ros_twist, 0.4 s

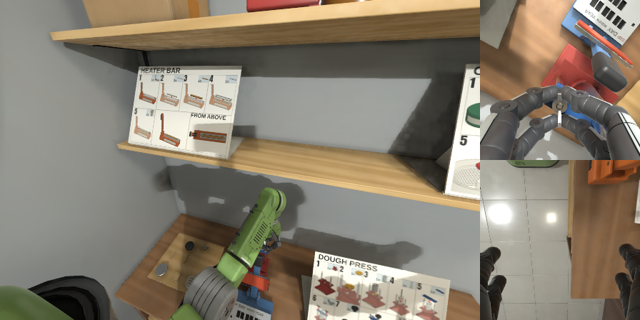R 219 -582 233, 0 0 -100, 100 3 0, 126, tips 18 -74 147, 18 74 147, -18 74 147, -18 -74 147. L 539 54 235, 0 0 -100, -55 84 0, 0, tips 18 6 146, 18 -8 146, -18 -7 146, -18 7 146. Base. Camera 118 27 875, 82 28 -49, 32 -95 0

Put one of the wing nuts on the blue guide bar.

right_twist: {linear: {x: 0.000, y: 0.000, z: 0.000}, angular: {x: 0.00, y: 0.00, z: 0.00}}
right_gripper: {position: 0.126}
right_thumb: {thumb_x: 0.000, thumb_y: 0.000, thumb_z: 0.000}
right_index: {index_x: 0.000, index_y: 0.000, index_z: 0.000}
right_middle: {middle_x: 0.000, middle_y: 0.000, middle_z: 0.000}
right_ring: {ring_x: 0.000, ring_y: 0.000, ring_z: 0.000}
left_twist: {linear: {x: 0.000, y: 0.003, z: -0.002}, angular: {x: 0.00, y: -0.01, z: -2.06}}
left_gripper: {position: 0.000}
left_thumb: {thumb_x: 0.000, thumb_y: 0.000, thumb_z: 0.000}
left_index: {index_x: 0.000, index_y: 0.000, index_z: 0.000}
left_middle: {middle_x: 0.000, middle_y: 0.000, middle_z: 0.000}
left_ring: {ring_x: 0.000, ring_y: 0.000, ring_z: 0.000}
cmd_vel: {linear: {x: 0.000, y: 0.000}, angular: {z: 0.000}}
